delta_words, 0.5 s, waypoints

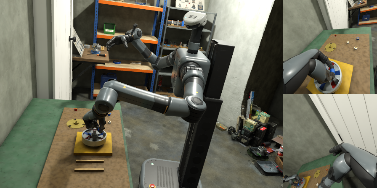R -116 297 1467, -2 38 -92, -100 5 4, 96, tips 17 -13 122, 29 106 124, 6 107 125, -18 107 121. L -118 555 876, 22 96 17, 83 -10 -55, 1, tips 16 -33 124, 24 -57 125, 6 -44 69, -13 -41 62. Camera 648, 5 38 92, 99 -13 0

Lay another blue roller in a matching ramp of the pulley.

R right 0 L down 14 tipnear 1 ccw 1 tipright 1 close 1t502495499i500505498m500500500r500500500
